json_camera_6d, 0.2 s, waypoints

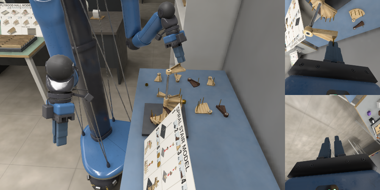R -257 139 600, -8 98 17, 71 18 -68, 16. L 180 -164 901, 34 91 25, 76 -42 49, 3. Base. Camera 1544, -2 -77 -64
{"right": {"position": [-0.257, 0.139, 0.600], "rotation": [0.702, -0.066, 0.709, 0.708, 0.180, -0.683], "gripper": 0.016}, "left": {"position": [0.180, -0.164, 0.901], "rotation": [-0.548, -0.024, 0.836, 0.765, -0.420, 0.489], "gripper": 0.003}, "base": [0.000, 0.000, 0.000]}

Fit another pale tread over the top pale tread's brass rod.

{"right": {"position": [-0.256, 0.139, 0.600], "rotation": [0.702, -0.066, 0.709, 0.708, 0.180, -0.683], "gripper": 0.016}, "left": {"position": [0.180, -0.159, 0.905], "rotation": [-0.548, -0.024, 0.836, 0.766, -0.418, 0.489], "gripper": 0.000}, "base": [0.000, 0.000, 0.000]}
